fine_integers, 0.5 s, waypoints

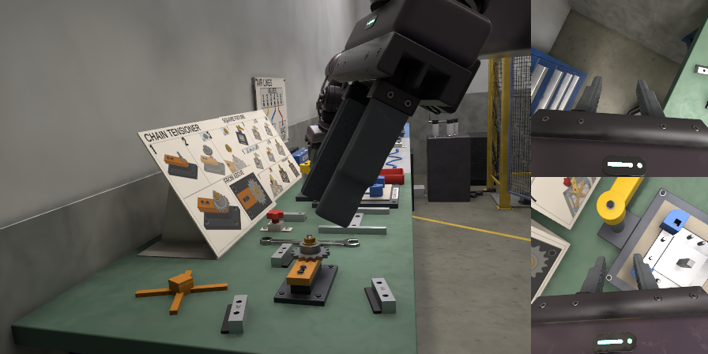R 244 -582 113, 16 -46 -87, -96 -26 -4, 38. L 412 350 253, 50 0 -87, 0 -100 0, 48. Base. Camera 468 627 319, -5 -98 -18, -99 7 -8
24444,-58174,11334,22199,-17146,6133,3811,41231,35018,25284,30340,-24,8055,4800,0,0,0

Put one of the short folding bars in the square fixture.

31752,-48449,11229,26954,-9619,7405,3411,41225,34921,25314,30337,-24,8055,4800,34,6,9
